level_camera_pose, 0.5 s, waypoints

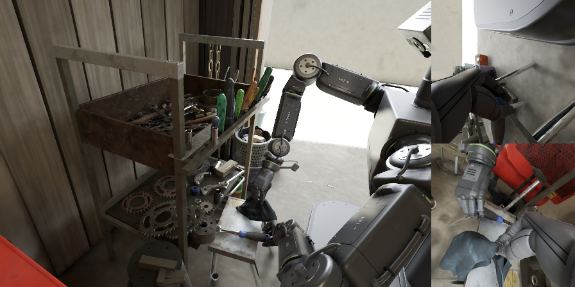R 189 597 672, 0 100 0, -65 0 -76, 0, tips 12 33 105, 18 44 106, 3 42 105, -11 38 102, -24 40 92. L 198 672 553, -51 82 26, -59 -12 -80, 7, tips 13 -28 105, 17 -47 105, 3 -48 105, -10 -53 103, -24 -53 92. Camera 921, 2 48 88, 100 -4 0
R547649418500600500435500424000t500500500i500500500m500500500r500500500l500500500 L549668388449582526441488420007t500500500i500500500m500500500r500500500l500500500

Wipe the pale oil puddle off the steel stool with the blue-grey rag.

R547648418500600500435500424000t502520492i499488496m501495499 L550668388449582526441488420006t500499500m500501500r500501500
